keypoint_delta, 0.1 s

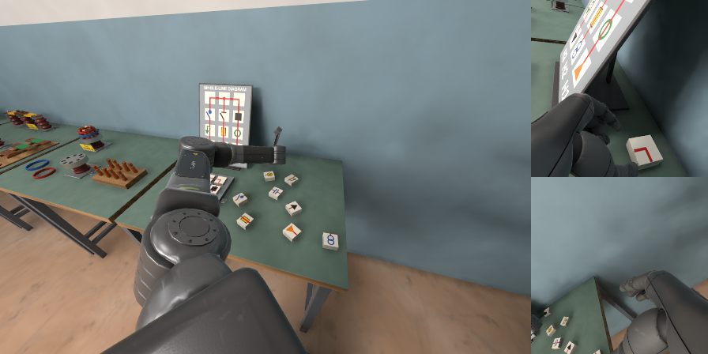R 412 173 105, -65 45 61, 74 20 64, 96, tips 15 -12 123, 21 106 124, 4 106 125, -13 107 122, -28 104 102. L -21 492 759, 22 64 73, 96 0 -29, 29, tips 16 -17 124, 15 -77 125, 7 -44 74, -10 -40 66, -21 -39 60. Base. Head 57 39. Camera 545, -2 65 76, 100 3 0

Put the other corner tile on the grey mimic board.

R500500500500500500500500500 L505505518510501496489501502t500508500i500493500m500500500r500500500l500500500 E499500
